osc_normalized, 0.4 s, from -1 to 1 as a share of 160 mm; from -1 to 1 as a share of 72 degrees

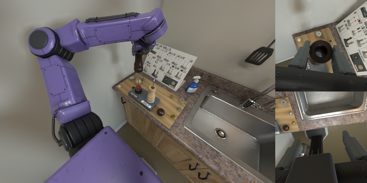R 552 -200 487, 0 0 -100, 0 -100 0, 94. L 484 369 371, 36 59 -72, 85 -53 0, 49. Base. Head 41 49. Camera 109 51 603, 50 43 -75, 66 -75 0

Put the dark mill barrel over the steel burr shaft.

[0.000, 0.000, 0.000, 0.000, 0.000, 0.000, -1.00, 0.000, 0.001, -0.461, 0.000, 0.000, 0.000, 0.17, 0.000, 0.000, 0.000, 0.000, 0.000]
